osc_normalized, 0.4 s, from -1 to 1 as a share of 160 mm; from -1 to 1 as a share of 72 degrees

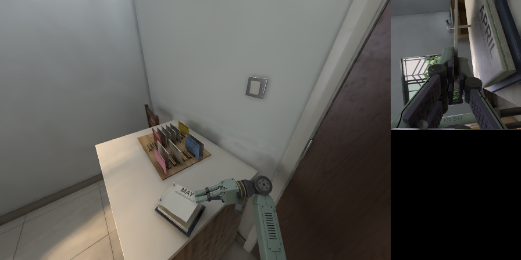R 544 62 75, -34 94 -10, -4 -12 -99, 3. Base. Camera 245 18 552, 85 17 -50, 20 -98 0

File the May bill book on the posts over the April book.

[0.002, 0.007, -0.136, -0.041, 0.013, 0.000, 0.70, 0.000, 0.000, 0.000]
